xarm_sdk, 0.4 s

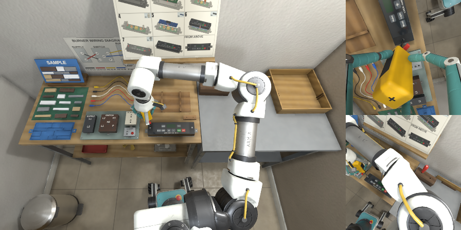R 471 65 209, 7 8 -99, -57 82 2, 33, tips 0 -29 199, 12 10 196, -17 18 198. Camera 107 -13 953, 43 -6 -90, -15 -99 0
arm.set_servo_cartesian([471.3, 65.1, 208.5, 178.6, 5.6, -145.1])
arm.set_gripper_position(160)
arm.move_thumb(0.0, -28.7, 198.8)
arm.move_index(11.9, 9.9, 196.4)
arm.move_middle(-17.0, 17.5, 198.5)

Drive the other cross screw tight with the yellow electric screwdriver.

arm.set_servo_cartesian([464.7, 65.5, 212.0, 177.8, 9.7, -145.2])
arm.set_gripper_position(89)
arm.move_thumb(0.0, 1.2, 189.2)
arm.move_index(-11.0, -7.1, 184.5)
arm.move_middle(11.2, -6.6, 183.6)
